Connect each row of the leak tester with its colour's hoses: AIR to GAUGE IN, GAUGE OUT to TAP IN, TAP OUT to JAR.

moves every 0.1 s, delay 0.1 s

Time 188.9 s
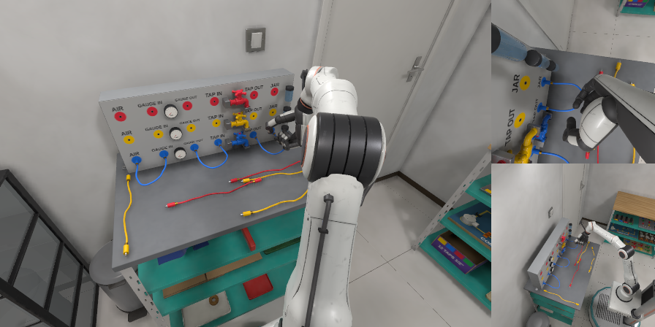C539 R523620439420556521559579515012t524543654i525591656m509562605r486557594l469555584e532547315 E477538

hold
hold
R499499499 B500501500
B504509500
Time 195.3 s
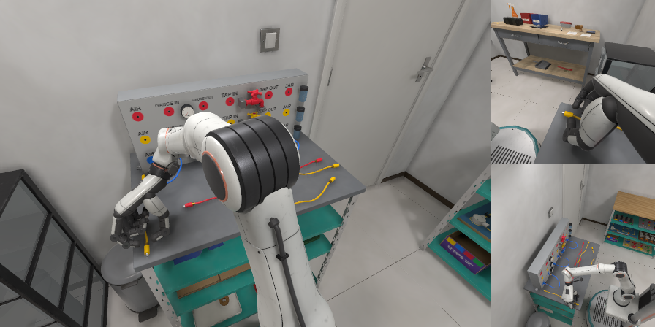C539 R430646337518587454407500464011t524543654i525590657m509562605r486557594l469555584e500545306 E477538

R501509498
R501507499
hold
hold
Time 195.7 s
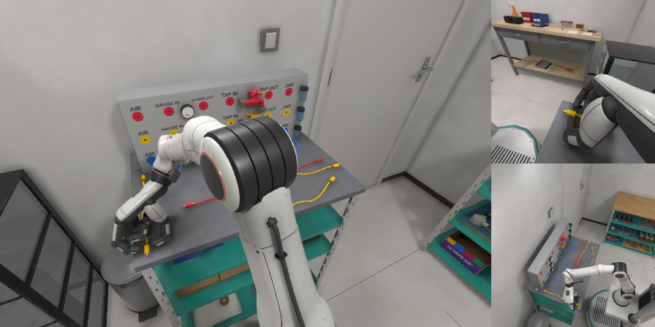C539 R430649337517587454407500465011t524543654i525590656m509562605r486557594l469555584e499546307 E477538

hold
R501501500
R501502499
Rt500504500i501495500
hold
R502503500
Rt499503501i500496501
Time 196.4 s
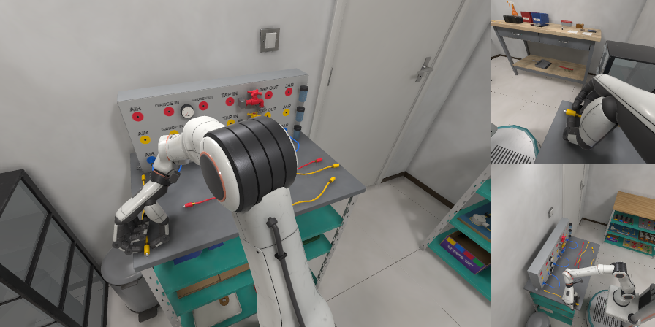C539 R430649337517587454406500465005t526546654i526585656m509562605r486557594l469555584e499546307 E477538

R501502499i500496501
Ri500496501
Rt499503500i500495500
R501503499t499504500i500495500
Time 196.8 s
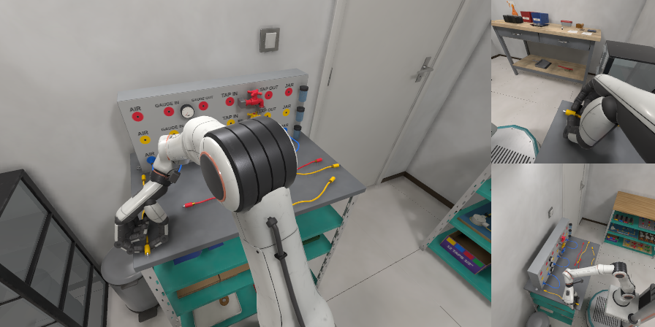C539 R430649337517587454406500465001t526548655i526580657m509562605r486557594l469555584e499546307 E477538

Rt499500500i500499500
Rt499504498i501496498m500500498r500500498l501500498
Rt500509496i502492495m500499495r500500496l501501496
Rt500513495i502489494r500500496
Rt500512495m500500495r500500496l501501496
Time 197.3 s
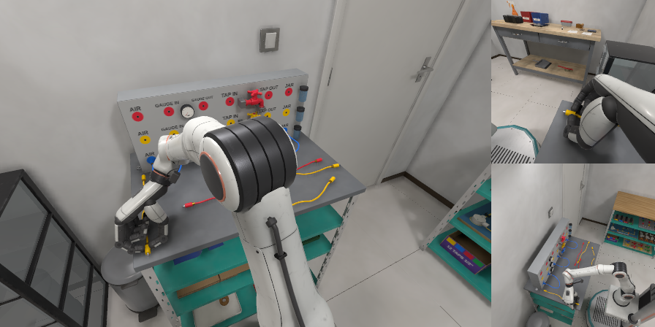C539 R430649337517587454406500465000t526550653i527578656m509561602r486557591l470556581e499546307 E477538

Rt500512495i502489494m500500495r500500496l501501497
Rt500512495r500501496l501501497
Rm500500496r500501496l500501497
Rm500500496r500501496l500501497
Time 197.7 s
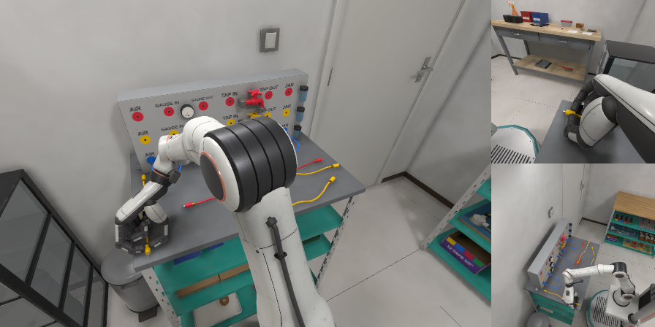C539 R430649337517587454406500465000t526551653i527578655m509561596r486558586l470557577e499546307 E477538

R501493499500502500500
R501479500500506500500m500501496r500501496l500501497
R501463500500512499500t501510496i501490496
R501451501500518498500t501509496i500492496m500502498r499501497l500501498
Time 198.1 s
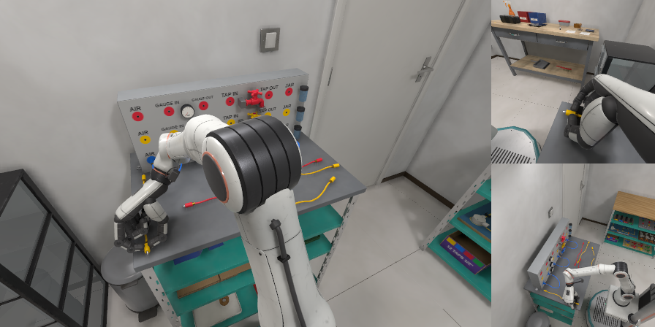C539 R430643337515587453404501471000t525551654i528578656m509562591r486559582l469559574e503543302 E477538

R502446500500522498500t501510496i500490496m500502498r499502498
R503447499500525498500t501512495i501489495
R503450499500525497500i502489494r500502499
R503452499500525497500t502514494i503487494
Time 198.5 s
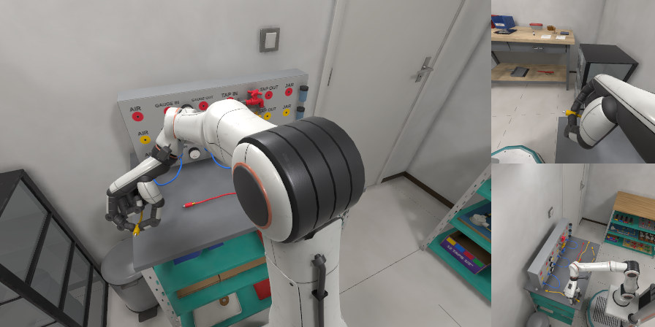C539 R429621337501587450400504505000t525550654i526578656m509564589r486560579l469559572e515536285 E477538

R503455499500525497500
R504455499500526496500
R504457501500526495500
R503460502501525494500
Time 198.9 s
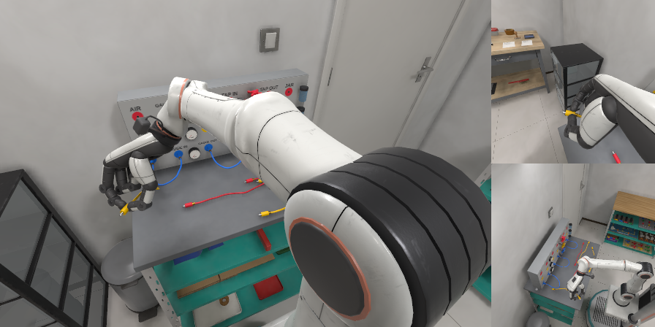C539 R430601338487587452410510542000t525550655i528577657m509564589r486561579l469559572e525535268 E477538

R502463504502524493500
R502464505503525493500
R502467506503525494500
R502470507503525495500
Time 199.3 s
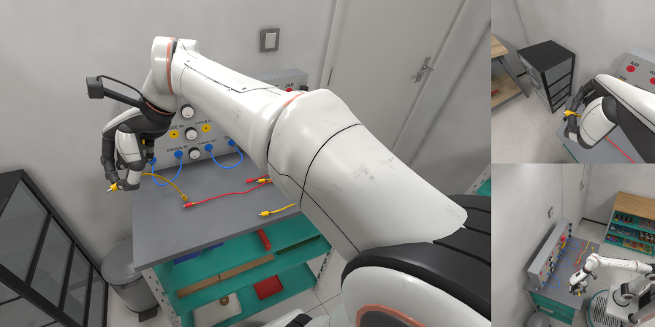C539 R430586340479590461433516573000t525550655i528577657m509564589r486561579l469559572e531536260 E477538

R501474507503525496500
R501478506503526496500
R502484506503525496500
R502489506502525497500t503515493i500488493
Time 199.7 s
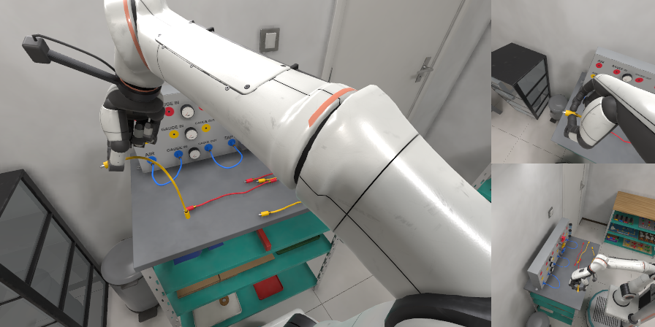C539 R430575344471592474467516593000t525550655i528577657m509564589r486561579l469559572e535537259 E477538

R502494506502525498500
R502497506503526498500
R503500507503526498500
R503502508504525498500
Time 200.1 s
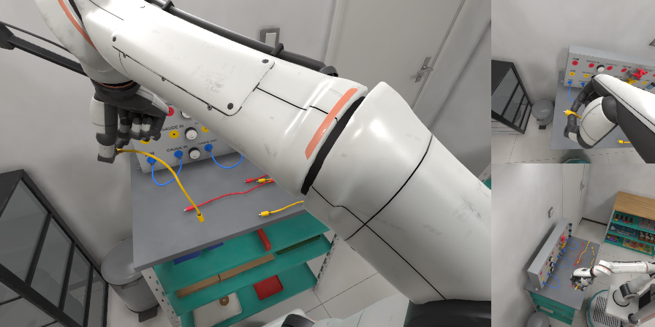C539 R431573347466594490505513599000t525551655i526578657m509564589r486561579l469559572e537537262 E477538

R502503509504525498500
R501503509505525498500
R501504510506525498500
R500504510506525498500
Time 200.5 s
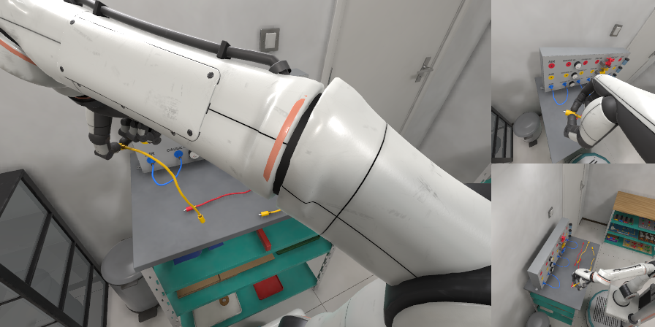C539 R431573352467594510541505591000t525551655i526578657m509564589r486561579l469559572e532536267 E477538

R499504511507525498500
R498504513508525498500
R498506516508525498500
R497507519508525497500
